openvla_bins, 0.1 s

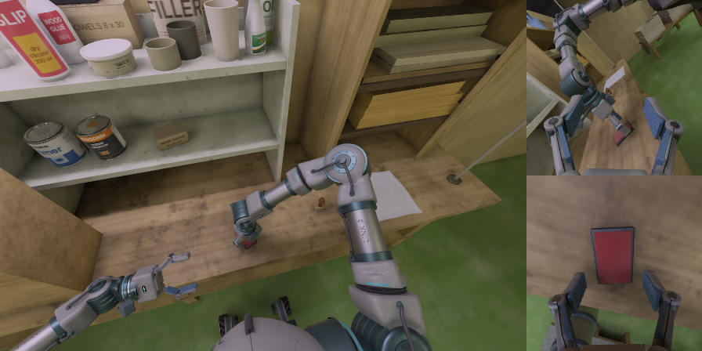R -58 246 788, 0 61 79, 83 -45 34, 76. L -197 262 553, 97 -19 14, 18 98 12, 80. Base. Head -14 51. Camera 779, 0 -62 -78

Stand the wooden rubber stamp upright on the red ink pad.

132 116 116 127 129 129 202 128 128 128 128 128 128 212 128 128 128 128 128
